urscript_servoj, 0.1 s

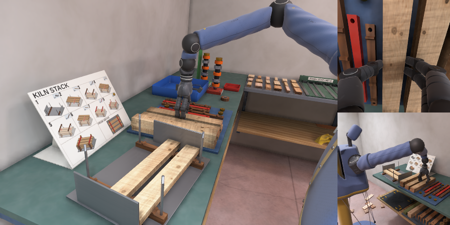R joints 118 40 -127 102 -67 16 42, 779 -296 912, -1 1 -100, -28 96 1, 52, tips 0 -38 176, 15 37 177, -15 37 177. Torso joints 623. Base. Camera 193 617 1372, 55 -74 -39, -79 -61 5
servoj([2.0519, 0.7005, -2.2194, 1.7872, -1.1753, 0.2879, 0.7390])
rq_move(168)
set_thumb([0.000, -0.038, 0.176])
set_index([0.015, 0.037, 0.177])
set_middle([-0.015, 0.037, 0.177])
set_torso([0.623])
set_base([0.000, 0.000, 0.0000])

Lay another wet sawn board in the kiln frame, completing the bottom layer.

servoj([2.0579, 0.6989, -2.2160, 1.7883, -1.1822, 0.2918, 0.7407])
rq_move(193)
set_thumb([0.000, -0.015, 0.169])
set_index([0.015, 0.019, 0.174])
set_middle([-0.015, 0.019, 0.173])
set_base([0.000, 0.000, -0.0002])
